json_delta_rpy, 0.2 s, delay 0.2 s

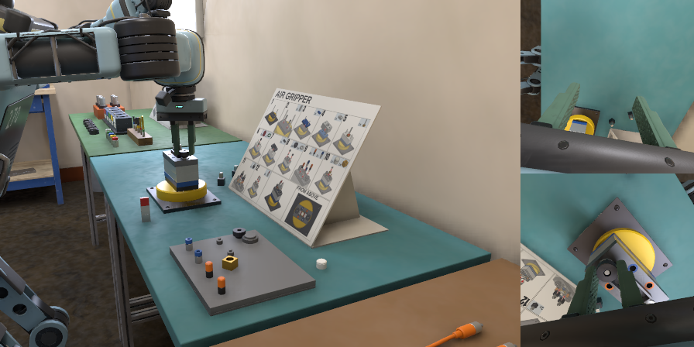R 461 -13 137, 0 0 -100, -94 34 0, 24. L 441 362 304, 0 0 -100, 99 17 0, 68. Base. Camera 359 -1083 381, 25 93 -28, 96 -27 -1

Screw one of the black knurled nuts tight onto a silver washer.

{"right": {"rotation": {"roll": 0.0, "pitch": 0.0, "yaw": -22.6}, "grip": 0.00}}
